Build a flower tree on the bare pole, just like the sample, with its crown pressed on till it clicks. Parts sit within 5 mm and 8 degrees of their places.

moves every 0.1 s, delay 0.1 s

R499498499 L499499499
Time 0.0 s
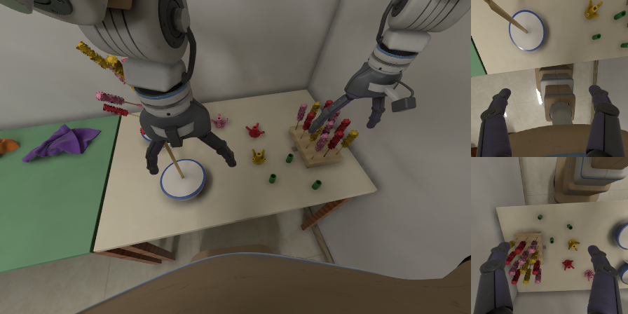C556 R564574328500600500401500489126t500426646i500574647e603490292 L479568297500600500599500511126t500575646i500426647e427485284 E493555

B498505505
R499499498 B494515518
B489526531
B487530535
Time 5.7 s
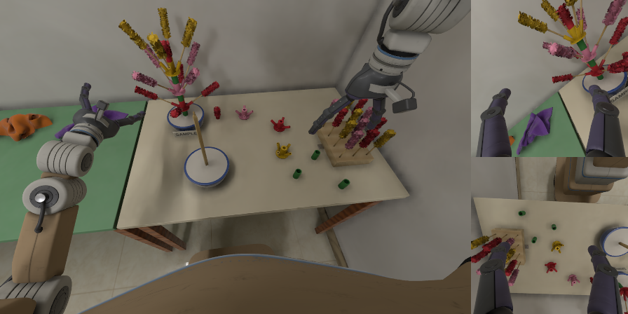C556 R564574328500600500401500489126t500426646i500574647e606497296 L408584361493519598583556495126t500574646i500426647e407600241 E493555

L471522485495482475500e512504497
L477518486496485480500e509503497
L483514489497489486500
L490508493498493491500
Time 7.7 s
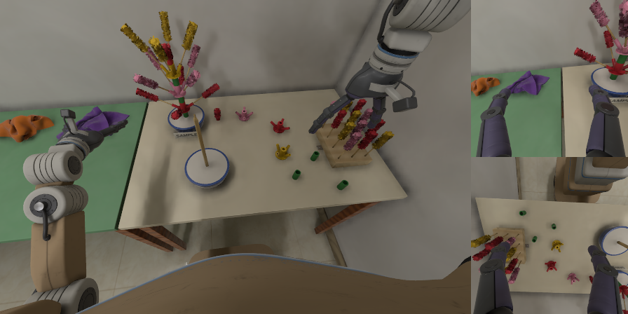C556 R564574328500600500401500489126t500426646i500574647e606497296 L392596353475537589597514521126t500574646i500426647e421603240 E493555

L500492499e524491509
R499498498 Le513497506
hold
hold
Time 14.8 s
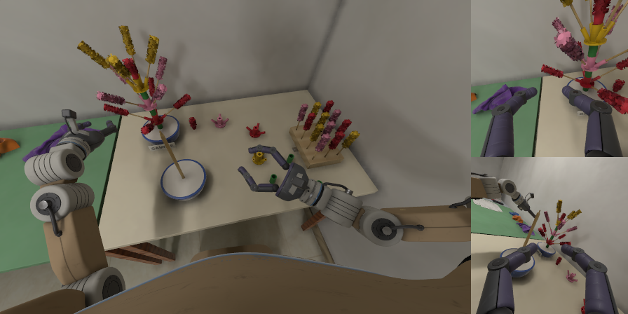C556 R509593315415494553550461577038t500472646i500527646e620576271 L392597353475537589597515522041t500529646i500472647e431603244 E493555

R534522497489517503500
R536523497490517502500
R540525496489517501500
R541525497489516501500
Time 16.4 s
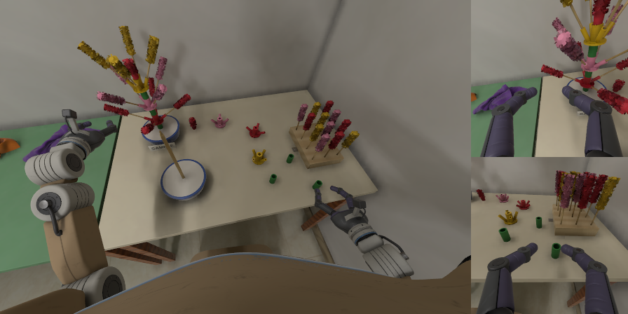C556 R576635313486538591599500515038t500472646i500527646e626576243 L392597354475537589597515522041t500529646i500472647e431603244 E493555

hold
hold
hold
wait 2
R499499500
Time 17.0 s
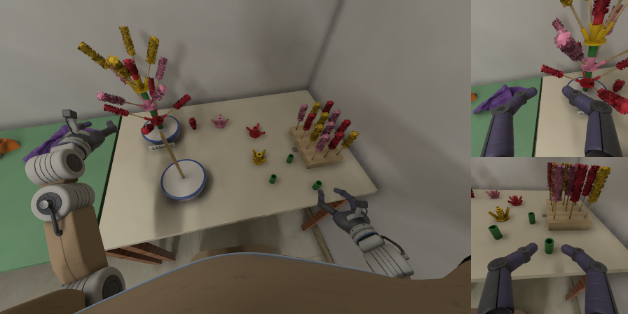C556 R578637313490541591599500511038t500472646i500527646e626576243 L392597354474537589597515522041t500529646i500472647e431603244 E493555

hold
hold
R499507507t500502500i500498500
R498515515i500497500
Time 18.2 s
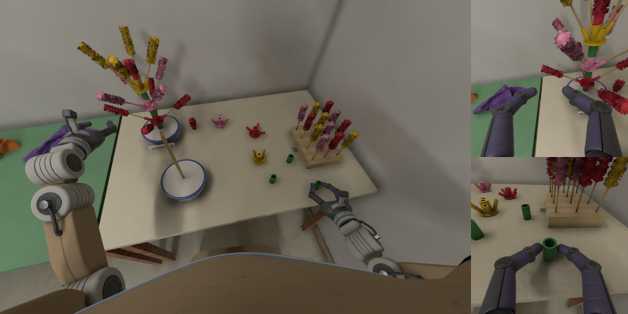C556 R578650325490540591599500511021t500481646i500519647e620583247 L392597353474537589597515522041t500529646i500472647e431603244 E493555

Rt500504499i500495499
R499497499t500507498i500490497
R499487499i500491497
R497476500500500499500i500493498
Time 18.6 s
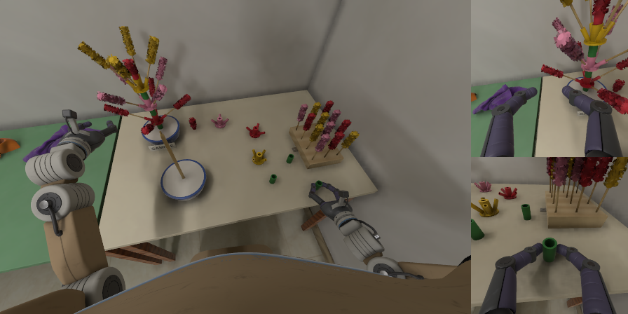C556 R577649325490541591599500511018t500483646i500517646e620583247 L392597353474537589597515522041t500529646i500472647e431603244 E493555

R489471507498499498500t500504499i500495498
R479470516496497497500t500502500i500496499
R469474524493495495500i500497499e501496524
R463479528492494495500i500497499e495500529
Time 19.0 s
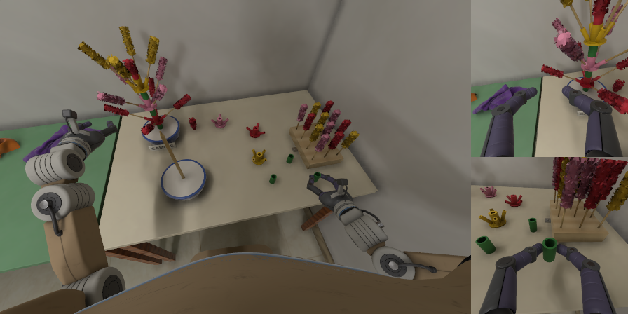C556 R572638329489545589599497513018t500482646i500517647e623579250 L392597354474537589597515522041t500529646i500472647e431603244 E493555

R459481529491493494500t500502499i500498499
R458482527491492494500t500501499
R458482525490491493500
R460482522490491493500t500501500i500498500
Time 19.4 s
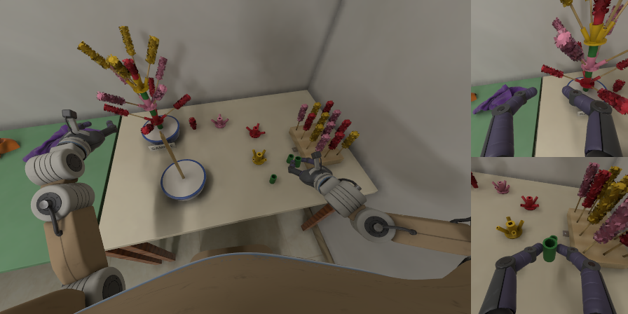C556 R554631342485558580596491525019t500482646i500518647e619580262 L392597353474537589597515522041t500529646i500472647e431603244 E493555

R464484516491492493500t500502500i500496499
R468485512492492493500t500504499i500495498
R473488508492493494500t500503499i500496499e463524509
R479491504493493495500i500497499e452533499
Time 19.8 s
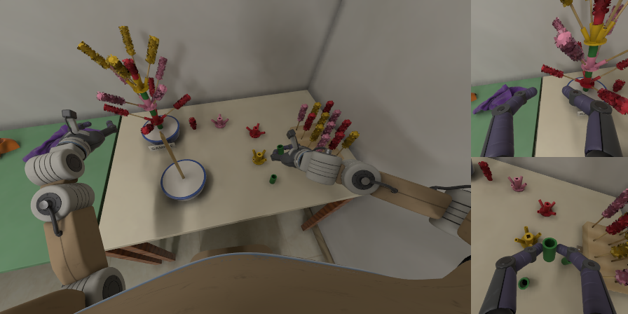C556 R540624349483568571592485537018t500482646i500517646e611581275 L392597353474537589597515522041t500529646i500472647e431603243 E493555

R485495501494494496500t500502499e455528497
Rt500501500i500498500e474514498
R498500499
hold
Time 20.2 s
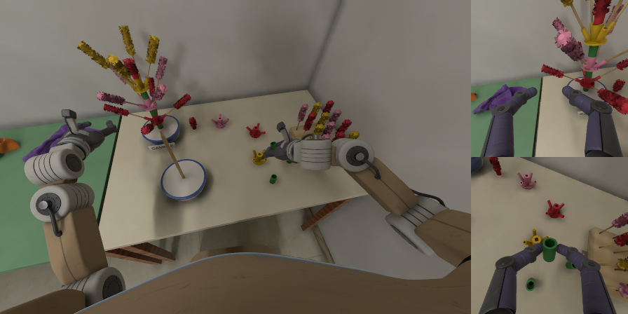C556 R535623350482573565589484543019t500482646i500518647e596591275 L392597353475537589597514522041t500529646i500472647e431603243 E493555

R500499499500500499500i500498499
hold
hold
B500499502
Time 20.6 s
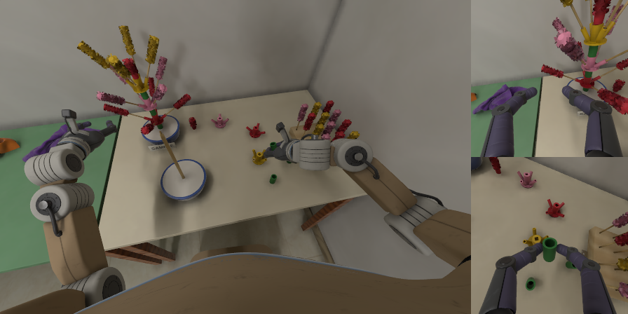C556 R534623350483574565589483543019t500482646i500518647e595591275 L392597353475537589597515522041t500529646i500472647e431603243 E493555

R500498499 B499498507
B497495515
B494492525
B493488534
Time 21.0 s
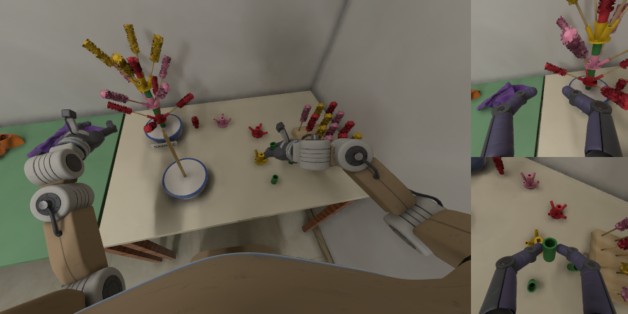C556 R535623350483574565589483543019t500482646i500518647e595592274 L392597353475537589597514522041t500529646i500472647e431603244 E493555

B492486541
B490483549
B489481556
B488478564
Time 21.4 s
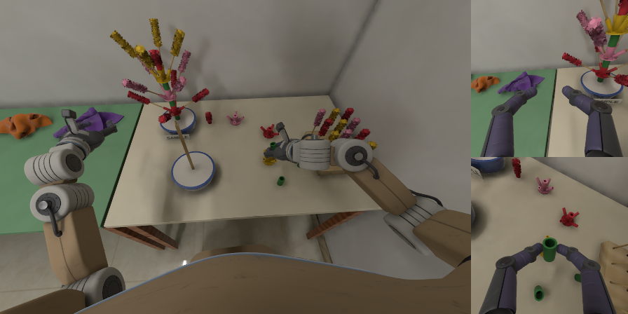C556 R534623350483574565589483543019t500482646i500518647e595592273 L392597353475537589597514522041t500529646i500472647e430603245 E493555

B487476568
B486474573
B485473578
B485472581
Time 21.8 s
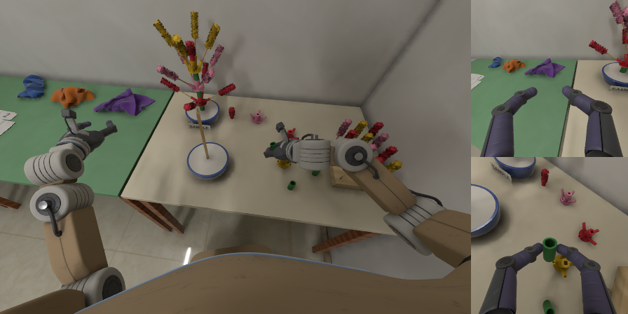C556 R534623350483574565589483543019t500482646i500518647e595592273 L392597353475537589597514521041t500529646i500472647e430603246 E493555

B484471584
B484470585
B485471583
B485471582
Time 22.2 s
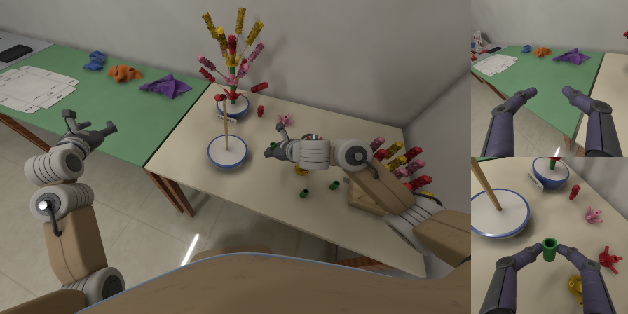C556 R534623350483574565589483543019t500482646i500518647e595592273 L392597353475537589597514521041t500529646i500472647e430603247 E493555

B485472581
B485473579
B485474575
B486475572
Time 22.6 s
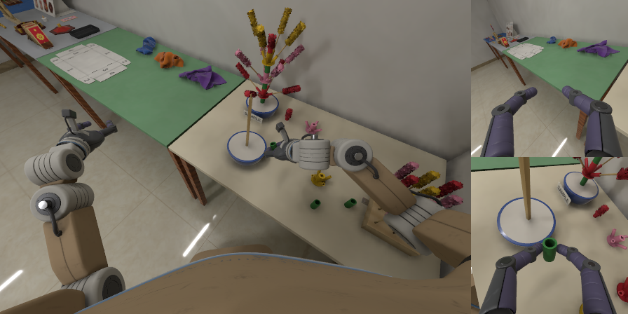C556 R534623350483574565589483543019t500482646i500518647e595592273 L392597353475537589597514521041t500529646i500472647e430603246 E493555

B488477566
B489480558
B490482553
B491485544
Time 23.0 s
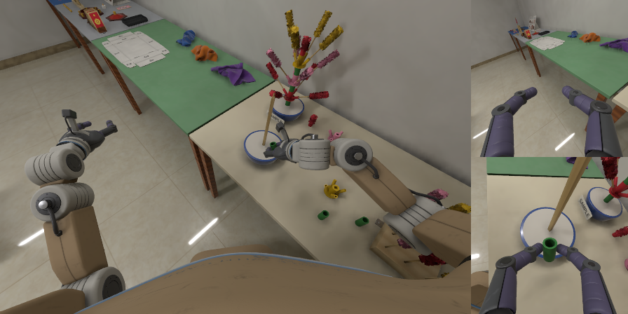C556 R534623350483574565589483543019t500482646i500518647e595592274 L392597353475537589597515521041t500529646i500472647e430603245 E493555

B492487537
B494490528
B496493519
B498496511
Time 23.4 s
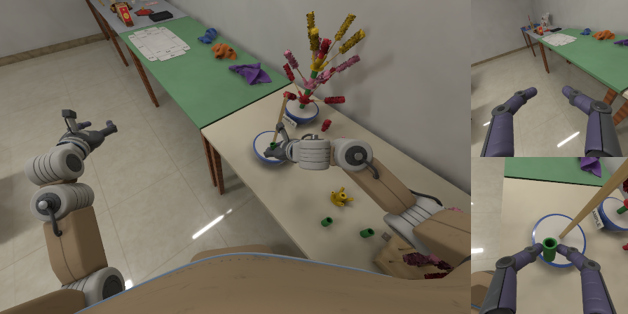C556 R534623350483574565589483543019t500482646i500518647e595592275 L392597353475537589597515521041t500529646i500472647e430603244 E493555

hold
hold
hold
hold
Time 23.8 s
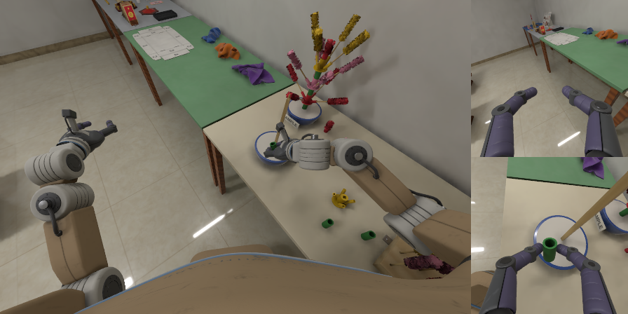C556 R534623350483574565589483543019t500482646i500518647e595592275 L392597353475537589597515521041t500529646i500472647e431603243 E493555

hold
R500496499e496502496 L500497499
R500491499e489504487 L500491499e505492503
R499484499e484500481 L500483499e508484505
R500476499e480495479 L500476499e509478506
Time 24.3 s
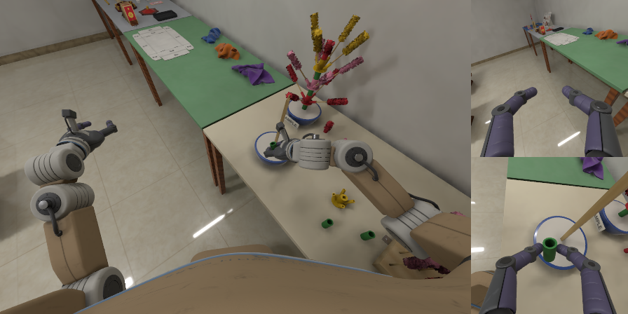C556 R534623350483574565589483543019t500482646i500518647e593594272 L392596353475537589597515522041t500529646i500472647e432603244 E493555

R500471499e476492480 L500472499e507476506
R500472499e481488484 L500473499e506476506
R500474499e489484490 L499475499e505477504
R501477499e496481494 L500478499e504478503
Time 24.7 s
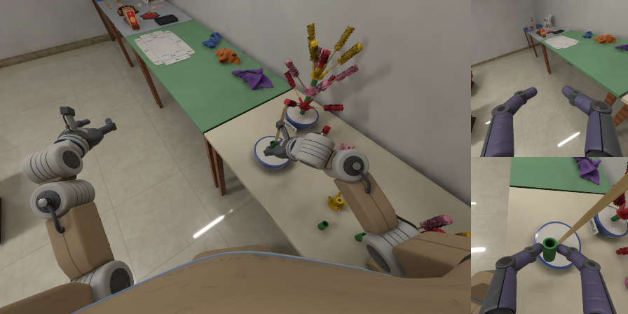C556 R534621351482574565589483543019t500482646i500518647e583600264 L392595354475537589597514521041t500529646i500472647e435602246 E493555

R501477499e496481495 L500478499e504478502
R501478499e496481495 L500479499e504478502
R500477499e496480495 L500478499e504477502
R500479499e496481495 L500479498e504478502
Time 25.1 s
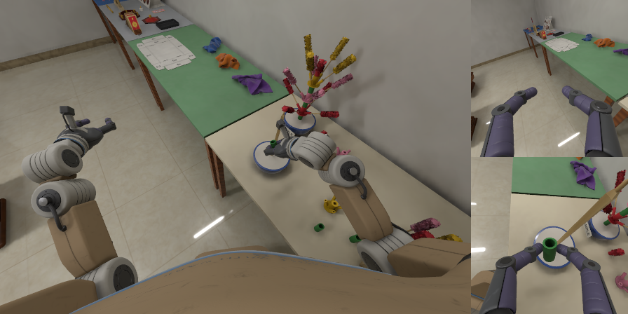C556 R534621351482574565589483543019t500482646i500518647e580601261 L392595354475537589597515521041t500529646i500472647e437601248 E493555

R500482499e497480495 L500482499e505478501
R500490499e497486495 L500489499e505484501
Re497494497 Le503492501
hold
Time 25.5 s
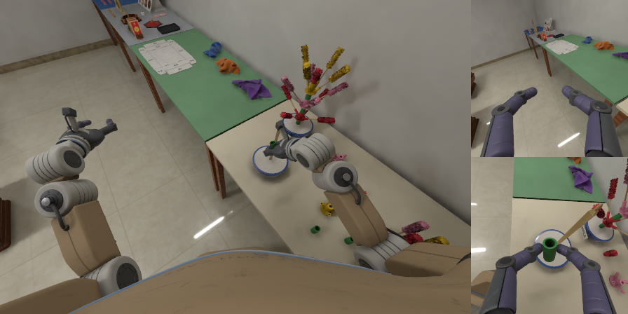C556 R534623351482574565589483543019t500482646i500518647e578602258 L392596354475537589597514522041t500529646i500472647e439601248 E493555

hold
hold
hold
R494487496502502503500 L498489501499500499500e490499506
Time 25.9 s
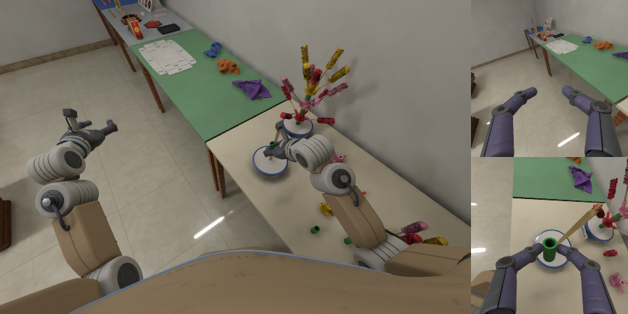C556 R534623351483574565589483543019t500482646i500518647e578602258 L392597354475537589597515522041t500529646i500472647e439601248 E493555

R487475495503505507500 L495480504498500497500e480498513
R486465498505507510500 L493473506497500496500e480494522
R489459504508507511500 L493470508496499496500
R501460513512507512500 L495467508497498497500
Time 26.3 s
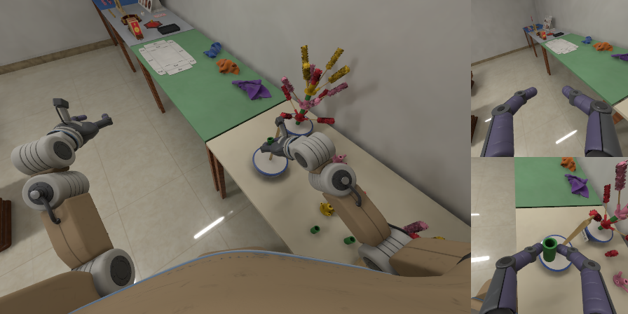C556 R530614350481569570592489537019t500482646i500518647e582601262 L390590356476540588597512521041t500529646i500472647e433600253 E493555

R514465523514506512500 L498467508498498498500
R523473528515504509500e493507486 L502473506499498499500
R526481528514503507500e498504489 L503480504499497500500
R522492522511502505500 L502490501
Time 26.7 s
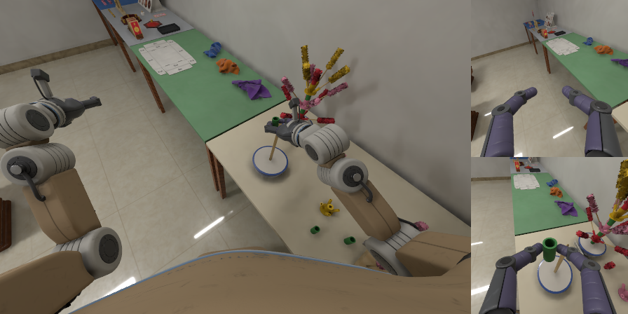C556 R534599360477551583596498528019t500482646i500518647e585600263 L389578360475544586597509524041t500529646i500472647e424596261 E493555

R516500515507501503500
R509502507504500501500
hold
hold
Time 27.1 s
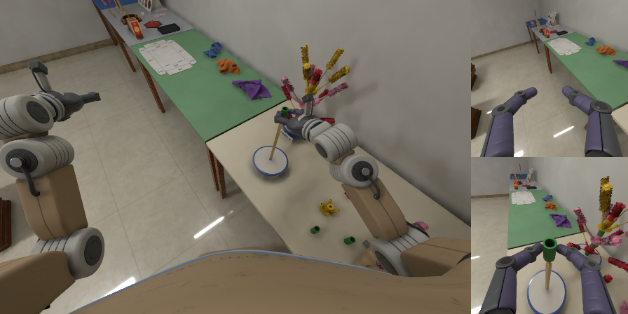C556 R541598367476541588597500526019t500482646i500518647e587600261 L390576360473545585596510525041t500529646i500472647e418595262 E493555

hold
R499503499
R498508499499501501500
R498512499
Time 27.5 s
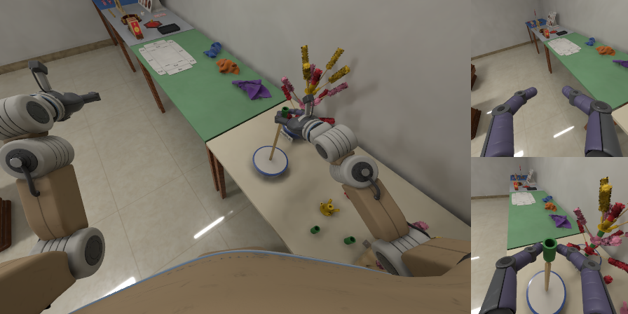C556 R541599367477540588597500526019t500482646i500518647e587600261 L390576360473544585596510525041t500529646i500472647e418595262 E493555

R500513499500500500500
R501514499
R501516499
R500520498
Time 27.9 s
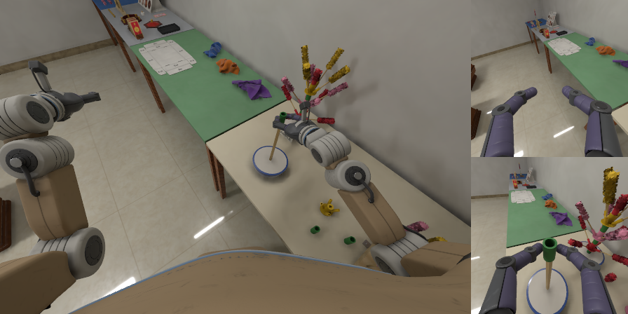C556 R541605367477541588597500525019t500482646i500518647e586601259 L390576360473545585596510525041t500529646i500472647e418595262 E493555

R500523498
R500530499
R500538499
R500541499e497502497
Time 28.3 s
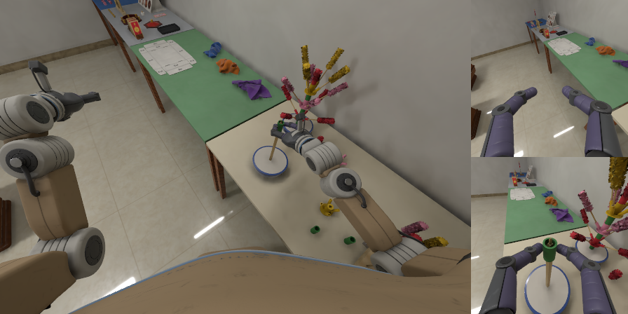C556 R541616367477541588597500526019t500482646i500518647e585601255 L390576360473544585596510525041t500529646i500472647e418595262 E493555

R500543498i500499500
R500544498
R500544498
R500544499
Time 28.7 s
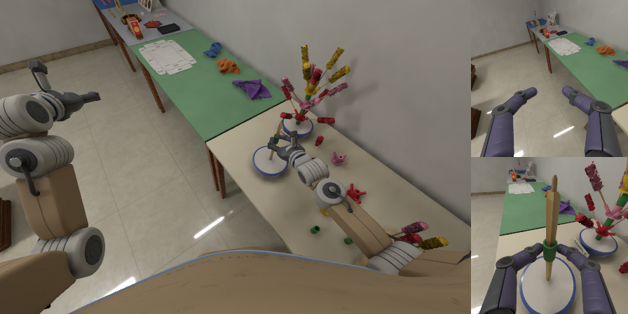C556 R541634367477541588597500526020t500482646i500519647e583602254 L390576360473545585596510525041t500529646i500472647e418595262 E493555

R500543499
R500541499
R501537499
R501530499i500498499
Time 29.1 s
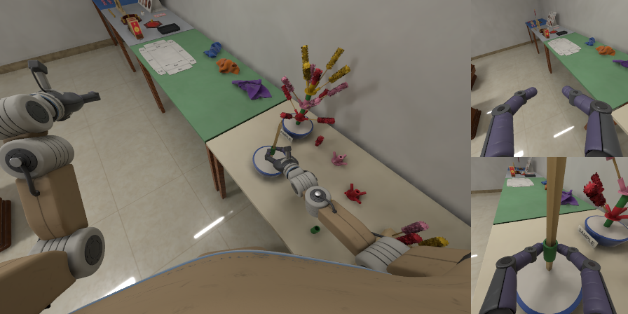C556 R541653367477541588597500526020t500483646i500519647e577603257 L390576360473545585596510525041t500529646i500472647e418595262 E493555

R500523498
R500513498t500501500i500499500
R501504499t500499500i500501500
Rt500496500i500504500 L501498499
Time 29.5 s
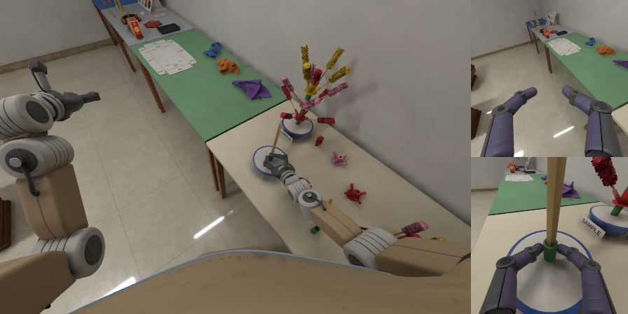C556 R541664367477541588597500526020t500483646i500519647e573602261 L390576360473545585596510525041t500529646i500472647e418595262 E493555

Rt500494500i500506500
R500499499t500490500i500508500
hold
hold
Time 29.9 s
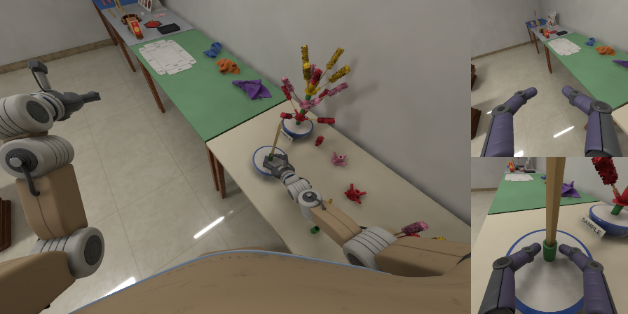C556 R541664367477541588597500525031t500476646i500524647e573602262 L390576360473544585596510525041t500529646i500472647e418595262 E493555

Rt500499500
hold
R501498499
R502498499
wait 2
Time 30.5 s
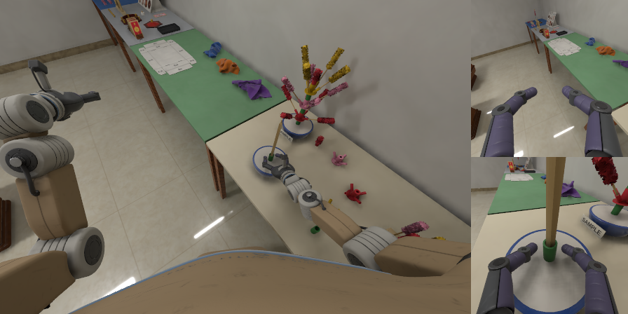C556 R541664367477541588597500525039t500472646i500528647e573602262 L390575360473544585596510525041t500529646i500472647e418595262 E493555

hold
R502492492t500499500i500501500
R505485484e516503481
R509478476500501500500
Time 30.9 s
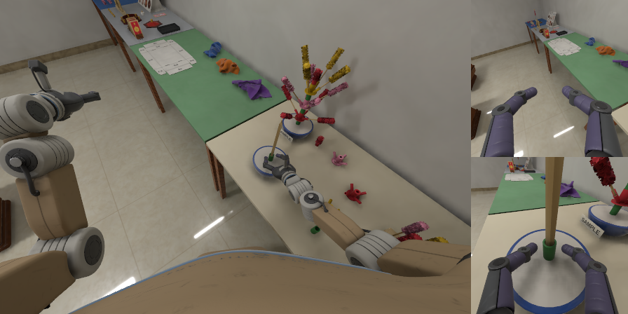C556 R542662365477541588597500525040t500472646i500528647e574602260 L390576360473545585596510525041t500529646i500472647e418595262 E493555

R514476471500503501500
R526480471499508501500
R539487472499514500500
R545493474499517500500
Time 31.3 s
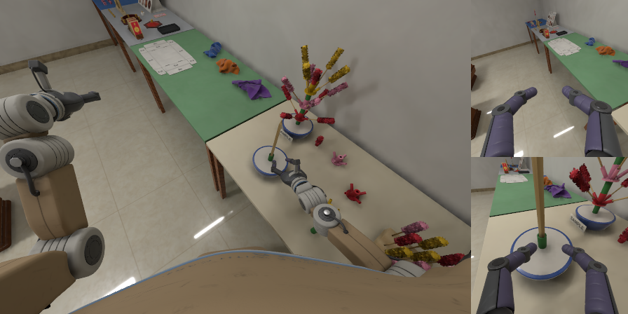C556 R550654354484543589598501518041t500471646i500529647e582603245 L390575361473544585596510525041t500529646i500472647e418595262 E493555

R548498475498519501500
R548501477498520501500e499497478
R547503477498519500500
R548504477498519500500
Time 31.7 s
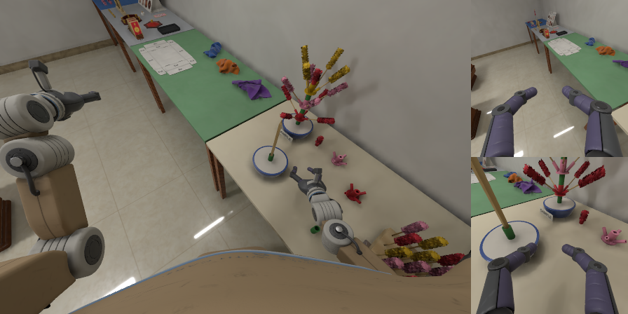C556 R571654344507545589600502491041t500471646i500529647e584602233 L390576361473544585596510525041t500529646i500472647e418595262 E493555

R548504477498519500500
R547505478498519500500
R547506478497519500500
R547506477497520501500
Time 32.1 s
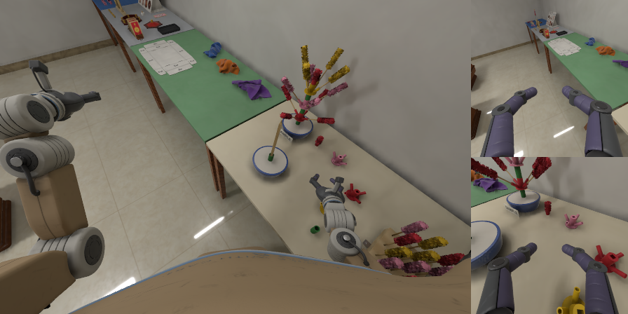C556 R592657334530548582593502464041t500471646i500529647e582601226 L390576361473544585596510525041t500529646i500472647e418595262 E493555

R547506478498519501500e496501499
R545506478498518500500e498501502
R542505480498517500500e499501504
R534504484498514500500
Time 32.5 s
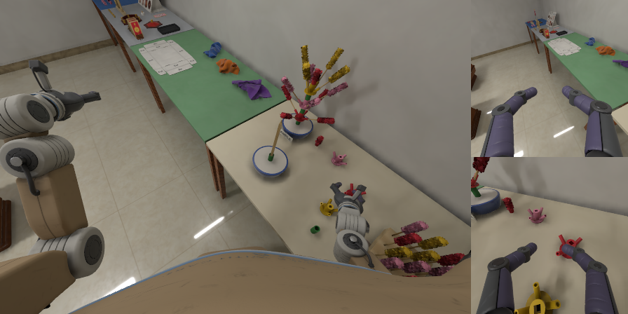C556 R612660325550551569581501441041t500471646i500529647e581601225 L390576361473544585596510525041t500529646i500472647e418595262 E493555

R526502488498510500500
R514500493499506500500
hold
hold
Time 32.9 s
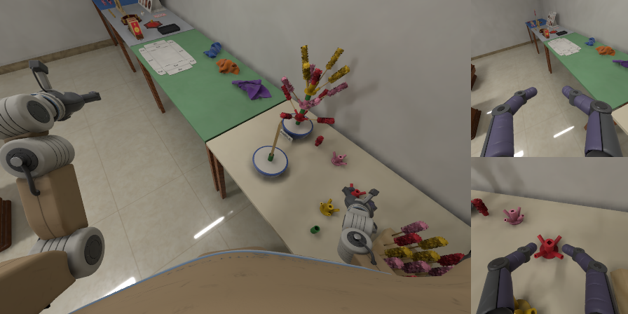C556 R621661320558553562572501431041t500471646i500529647e580601226 L390576361473544585596510525041t500529646i500472647e418595262 E493555

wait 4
R500499500
hold
hold
hold
R504508504t500503499i500495499
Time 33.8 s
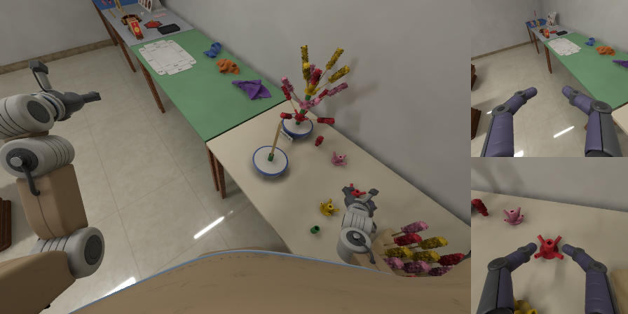C556 R621661321558553561572500431041t500471646i500529647e580601226 L390576361473544585596510525041t500529646i500472647e418595262 E493555

R509518509t500507498i500490497
R513523512t500503499i500496499
R513523512t500505499i500494498
R511521511t500503501i500498501
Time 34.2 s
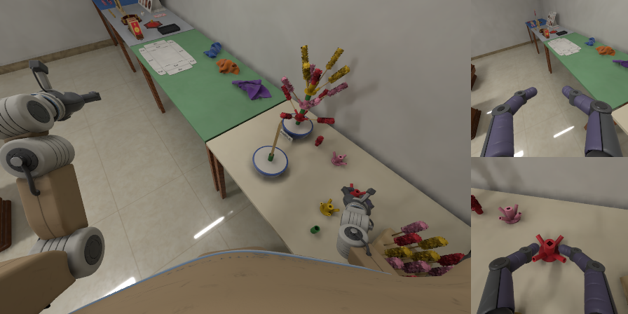C556 R624667324559553562572500431029t500476645i500522645e581603233 L390576361473545585596510525041t500529646i500472647e418595262 E493555

R509517509499500500500
R505509505t500503501i500498502
Rt500504500i500497501
R500499499t500505500i500496500
